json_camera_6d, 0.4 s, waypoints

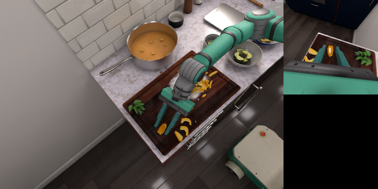R 87 141 750, -33 82 47, -76 -53 38, 43. Camera 784, -15 -43 -89
{"arm": {"position": [0.087, 0.141, 0.750], "rotation": [-0.559, 0.232, -0.796, -0.760, -0.527, 0.380], "gripper": 0.043}}

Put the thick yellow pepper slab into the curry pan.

{"arm": {"position": [0.087, 0.140, 0.751], "rotation": [-0.558, 0.233, -0.797, -0.761, -0.526, 0.379], "gripper": 0.037}}
